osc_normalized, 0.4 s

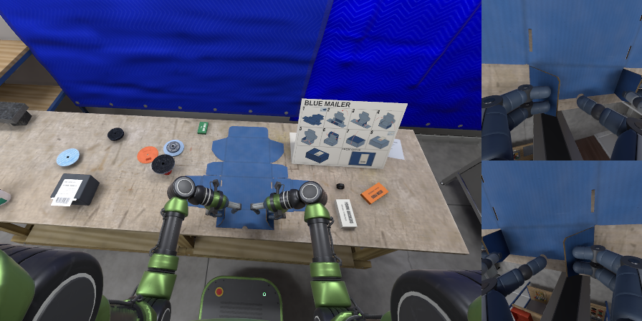R 394 -71 956, -1 32 -95, 0 -95 -32, 35, tips 0 -29 130, 12 23 130, -12 22 129. L 393 71 956, 0 -31 -95, 0 -95 31, 35, tips 0 29 130, 12 -23 129, -12 -23 130. Base. Head 3 57. Camera 101 4 1792, 54 3 -84, 5 -100 0

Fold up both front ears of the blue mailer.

[0.000, 0.026, -0.199, 0.008, -0.007, 0.001, 0.36, 0.000, 0.000, 0.000, 0.000, 0.018, 0.000, 0.000, 0.041, 0.010, -0.001, -0.028, -0.199, 0.000, 0.000, 0.000, 0.36, 0.000, 0.000, 0.000, 0.000, -0.019, 0.004, 0.000, -0.013, -0.001, 0.000, 0.000, 0.000, 0.000, 0.000]
